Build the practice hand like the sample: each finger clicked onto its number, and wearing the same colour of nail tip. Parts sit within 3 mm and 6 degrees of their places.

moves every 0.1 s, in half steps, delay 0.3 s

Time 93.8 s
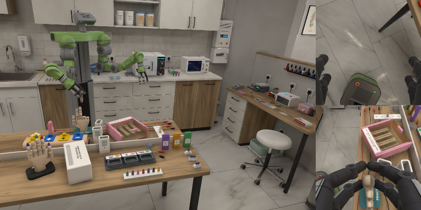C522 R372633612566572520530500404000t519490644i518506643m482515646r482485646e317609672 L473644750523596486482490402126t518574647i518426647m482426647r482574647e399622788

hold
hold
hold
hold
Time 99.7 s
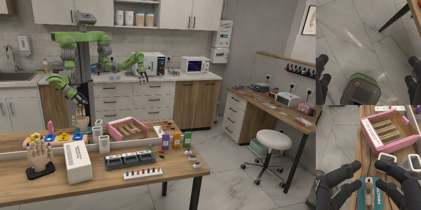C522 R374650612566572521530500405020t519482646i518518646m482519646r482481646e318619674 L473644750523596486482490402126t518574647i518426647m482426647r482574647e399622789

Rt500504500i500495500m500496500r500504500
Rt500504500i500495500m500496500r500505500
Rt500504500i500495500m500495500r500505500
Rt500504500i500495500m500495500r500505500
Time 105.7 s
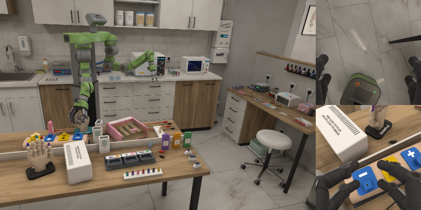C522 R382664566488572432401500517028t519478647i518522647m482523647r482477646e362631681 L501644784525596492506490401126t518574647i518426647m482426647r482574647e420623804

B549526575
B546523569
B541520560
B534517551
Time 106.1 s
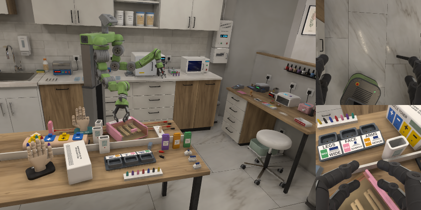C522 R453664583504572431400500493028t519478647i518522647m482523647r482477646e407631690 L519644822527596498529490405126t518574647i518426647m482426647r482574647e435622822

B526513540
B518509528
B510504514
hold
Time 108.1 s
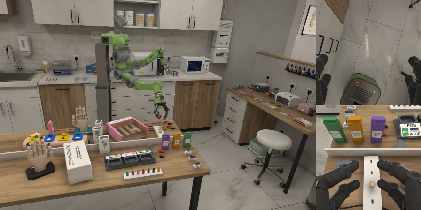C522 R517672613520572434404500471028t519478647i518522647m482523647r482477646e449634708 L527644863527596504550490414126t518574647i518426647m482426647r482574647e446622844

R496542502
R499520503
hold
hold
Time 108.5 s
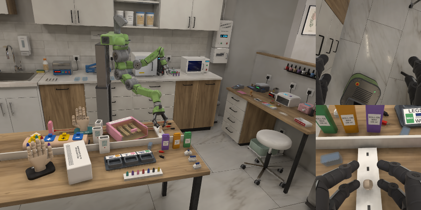C522 R515689611519572433404500473028t519478647i518522647m482523647r482477646e448639707 L527644863527596504550490414126t518574647i518426647m482426647r482574647e446622844

Rt500503500i500497500m500497500r500502500
Rt500505500i500495500m500491500r500508500
Rt500505500i500495500m500495500r500510500
Rt500505500i500495500m500495500r500505500
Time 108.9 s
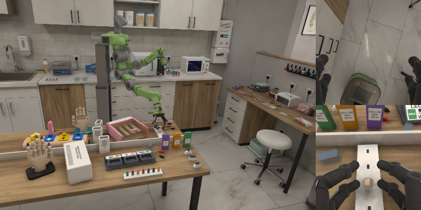C522 R515692611519572433404500473028t519478647i518522647m482523647r482477646e448639707 L527644863527596504550490414126t518574647i518426647m482426647r482574647e446622844

Rt500505500i500495500m500495500r500504500
Rt500502499i500497499m500496499r500503499
Rt500503498i500494497m500492497r500508497
Rt500504498i500493497m500490496r500510496
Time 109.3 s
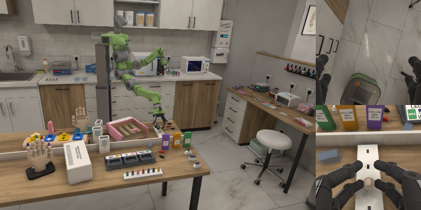C522 R515692611519572433404500473016t519485647i518516647m482517647r482484647e448639707 L527644863527596504550490414126t518574647i518426647m482426647r482574647e446622844

Rr500510496
Rt500502499m500491496
hold
hold
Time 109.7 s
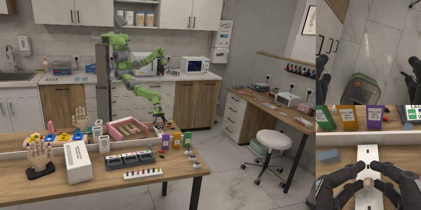C522 R515692611519572433404500473005t519489645i518509644m482515647r482485646e448639707 L527644863527596504550490414126t518574647i518426647m482426647r482574647e446622844

hold
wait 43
R498472505500498500500
R501448511500492500500
R509428534500474500500
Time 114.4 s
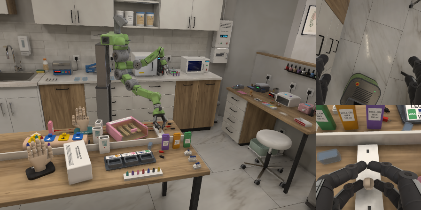C522 R515692611519572433404500473002t519490644i518508644m482515646r482485646e448639707 L527644863527596504550490414126t518574647i518426647m482426647r482574647e446622844

R517424561500452500500
R525424584500434500500
R532430596500422500500
R536434603500418500500
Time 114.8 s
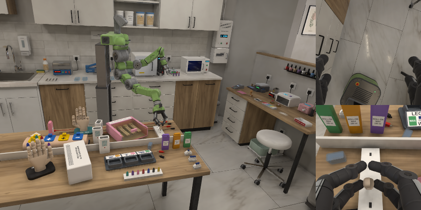C522 R516684614524572435406500465001t519490644i518508644m482515646r482485646e446638710 L527644863527596504550490414126t518574647i518426647m482426647r482574647e446622844

R539438604502416499500
R539438604502416499500
R538438602502414499500
R537436605502414499500
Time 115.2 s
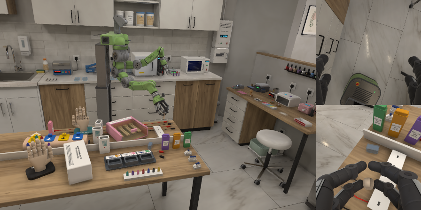C522 R523669633553572454435499424001t519490644i518508644m482515646r482485646e438637717 L527644863527596504550490414126t518574647i518426647m482426647r482574647e446622844

R537434605503414501500
R534436604503416501500
R533436603502416499500
R533436603502414499500
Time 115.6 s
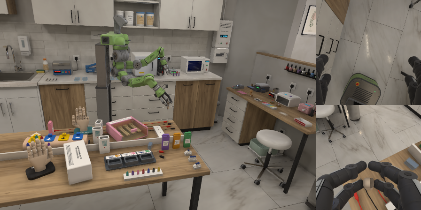C522 R532657656569572491488500401001t519490644i518508644m482515646r482485646e438632716 L527644863527596504550490414126t518574647i518426647m482426647r482574647e446622844

R534436600501416502500
R529442591501424502500
R525450580502436499500
R517462561502450499500
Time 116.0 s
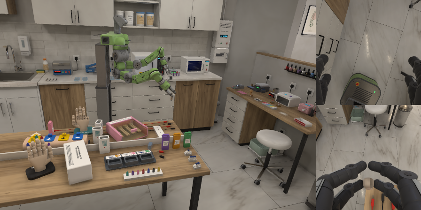C522 R539644678562572531545500411001t519490644i518508644m482515646r482485646e447622709 L527644863527596504550490414126t518574647i518426647m482426647r482574647e446622844

R511470544500464500500
R504482523501482502500
hold
R496498502
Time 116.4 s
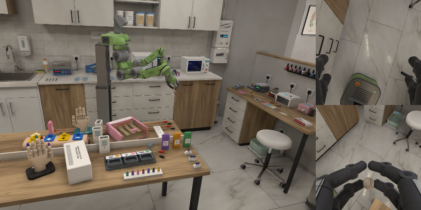C522 R545634694542572555580500440001t519490644i518508644m482515646r482485646e459610705 L528644863527596504550490414126t518574647i518426647m482426647r482574647e446622844

hold
hold
hold
B496498494
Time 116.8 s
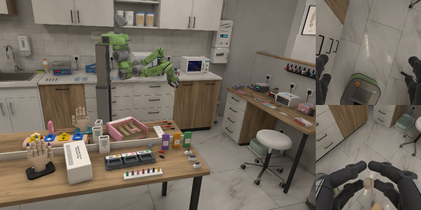C522 R545632697536572559585501447001t519490644i518508644m482515646r482485646e462607705 L527644863527596504550490414126t518574647i518426647m482426647r482574647e446622844

B488495483
B478491469
B469488456
R487496493501500497500 B461485445
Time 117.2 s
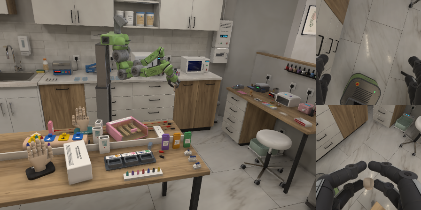C522 R544633696537572558584501446001t519490644i518508644m482515646r482485646e461607704 L528644861526596503549490413126t518574647i518426647m482426647r482574647e446622843

B454483436
B448481429
B445480424
B443480420
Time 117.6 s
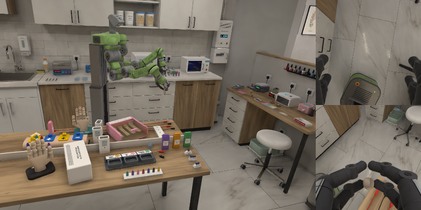C522 R517633671545572553576500435001t519490644i518508644m482515646r482485646e440607693 L523644838527596500537490408126t518574647i518426647m482426647r482574647e440622832

B442480419
B442480419
B445481422
B449482428
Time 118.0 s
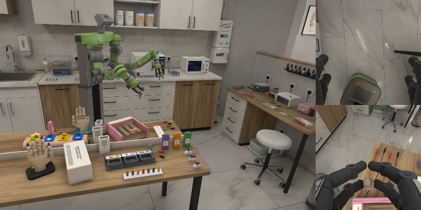C522 R467633638555572542560500420001t519490644i518508644m482515646r482485646e397607677 L509644799526596494516490402126t518574647i518426647m482426647r482574647e428622813

B455484437
B461485446
R505498504 B469488456
B478491468
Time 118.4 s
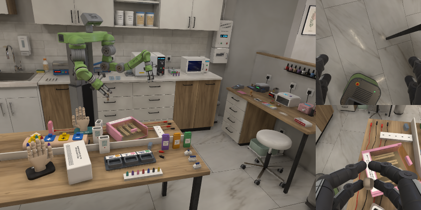C522 R411632618563572529541500409001t519490644i518508644m482515646r482485646e351607671 L487643767525596489494490401126t518574647i518426647m482426647r482574647e411622797

B488495481
hold
hold
hold
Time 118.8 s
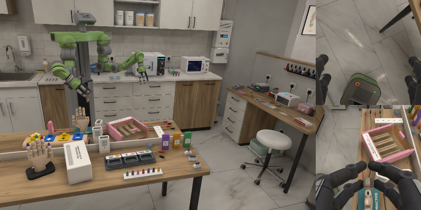C522 R380632613566572521531500405001t519490644i518508644m482515646r482485646e323607672 L473643751523596486483490402126t518574647i518426647m482426647r482574647e400622789

hold
hold
hold
hold
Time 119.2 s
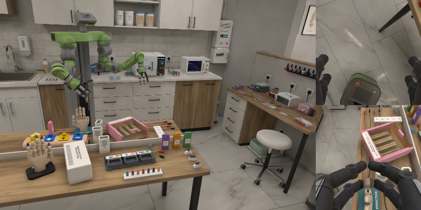C522 R381633613566572521530500405001t519490644i518508644m482515646r482485646e321607672 L474645750522596486482490402126t518574647i518426647m482426647r482574647e399623788

hold
hold
hold
hold
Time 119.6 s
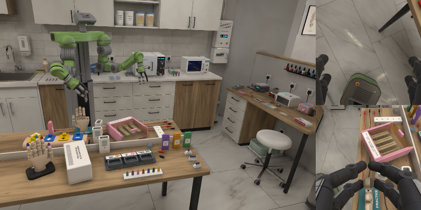C522 R379632613566572521530500405001t519490644i518508644m482515646r482485646e320607672 L472644751523596486482490402126t518574647i518426647m482426647r482574647e398622788

hold
R492522507
R490550510
R493580508
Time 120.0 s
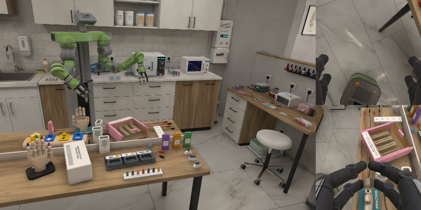C522 R380633613566572521530500405001t519490644i518508644m482515646r482485646e321607672 L473644751523596486482490402126t518574647i518426647m482426647r482574647e398622788

R496592505
R499594503
R499584503
R499562503
